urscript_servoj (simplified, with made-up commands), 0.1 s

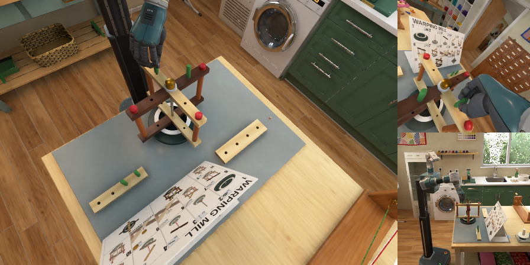R joints 108 3 -112 118 78 -101 157, 412 44 291, 8 -3 -100, 71 -70 8, 5, tips 12 37 125, 22 56 125, 4 59 127, -13 69 122, -28 71 110. Torso joints 899. Base. Camera 833 -50 726, -35 24 -91, 40 91 9
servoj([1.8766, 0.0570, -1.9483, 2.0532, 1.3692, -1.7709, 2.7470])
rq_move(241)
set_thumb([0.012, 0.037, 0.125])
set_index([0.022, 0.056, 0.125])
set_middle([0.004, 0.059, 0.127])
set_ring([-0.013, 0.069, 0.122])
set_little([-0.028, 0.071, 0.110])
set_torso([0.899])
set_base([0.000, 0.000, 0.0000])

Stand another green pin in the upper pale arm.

servoj([1.8658, 0.0557, -1.9598, 2.0515, 1.3564, -1.7642, 2.7517])
rq_move(255)
set_thumb([0.010, 0.048, 0.121])
set_middle([0.005, 0.049, 0.123])
set_base([0.000, 0.000, 0.0003])
